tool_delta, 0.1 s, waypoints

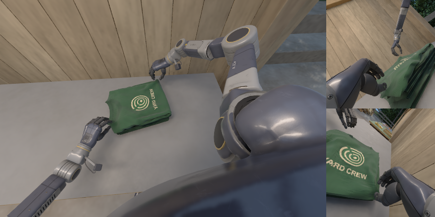R -37 556 572, -14 99 0, -99 -14 -2, 24, tips 15 27 124, 21 66 125, 4 66 125, -12 67 122, -28 68 109. L -276 573 257, 25 64 73, -21 77 -61, 18, tips 15 -30 125, 21 -63 126, 4 -63 126, -13 -64 122, -28 -66 109. Base. Head -28 58. Camera 687, 0 85 53, 100 0 0

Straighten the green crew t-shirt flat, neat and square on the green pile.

R504500498499500501501t500500500i500501500m500501500r500500500l500500500 L500500500498499500508t500506500i500494500m500494500r500494500l500494500 B500500500 E500500
